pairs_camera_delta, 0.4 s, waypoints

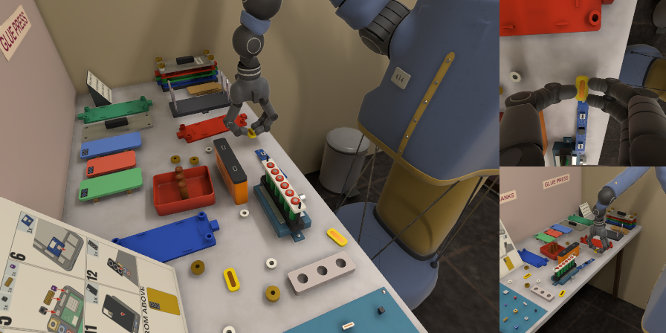R 3 -103 863, 3 75 66, 93 -26 25, 15, tips 0 -21 159, 15 17 161, -15 17 160. Camera 530, -2 -75 -66

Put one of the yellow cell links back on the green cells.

position x=+6 y=-43 z=-83 rotation rx=+0.1 ry=+0.1 rz=+0.0 grip=-15 thumb thumb_x=+0 thumb_y=+4 thumb_z=-2 index index_x=+0 index_y=-4 index_z=-1 middle middle_x=+0 middle_y=-4 middle_z=-2
